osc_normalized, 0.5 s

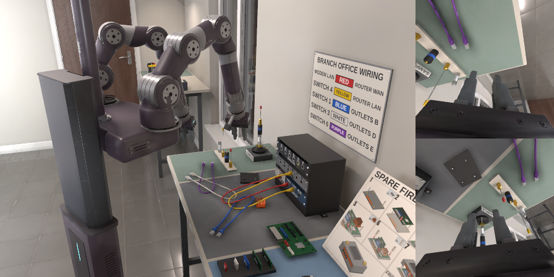R 509 -144 191, 37 16 -92, -43 90 -1, 32. L 426 102 143, 37 17 -91, -42 91 0, 32. Base. Camera -544 -1020 735, 65 66 -38, 71 -70 -2

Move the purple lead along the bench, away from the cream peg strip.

[0.325, 0.277, -0.049, -0.028, 0.058, 0.327, 0.32, 0.070, -0.399, -0.199, -0.031, 0.051, 0.313, 0.32, 0.000, 0.000, 0.000]
